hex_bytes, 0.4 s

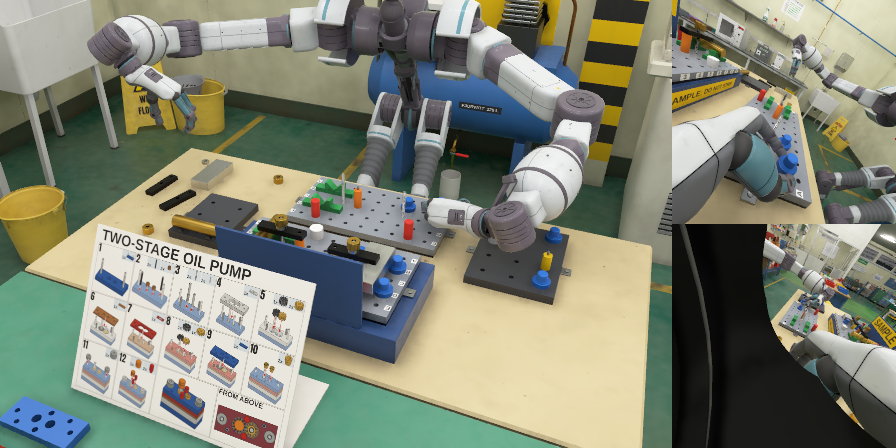R -444 722 1594, 5 99 14, 92 0 -39, 74, tips 22 11 154, 34 105 155, 9 105 155. L 251 827 1313, 2 49 87, 100 3 -4, 17, tips 21 -33 153, 22 -85 155, 9 -55 79. Base. Camera 877, 0 55 83, 100 1 0

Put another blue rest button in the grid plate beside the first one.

80080080080080080060D8008008008008008008008008007EC7EF8167EC8127E0FCD800800800800800800800800800800800800
